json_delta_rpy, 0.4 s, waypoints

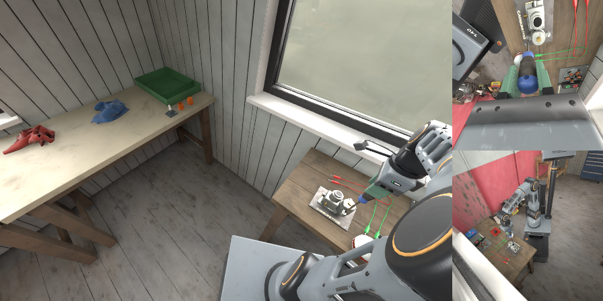R 335 -189 1041, 0 0 -100, 86 -52 0, 31. Base. Head 12 49. Camera 16 183 1476, 64 14 -75, 21 -98 0

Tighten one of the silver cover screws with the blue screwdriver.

{"arm": {"position": {"x": 2.8, "y": -3.5, "z": -4.0}, "rotation": {"roll": 0.4, "pitch": -0.4, "yaw": -53.9}, "grip": 0.23}, "base": {"forward": 0.1, "left": 0.0, "turn_left": 0.0}, "head": {"pan": -0.3, "tilt": 0.0}}
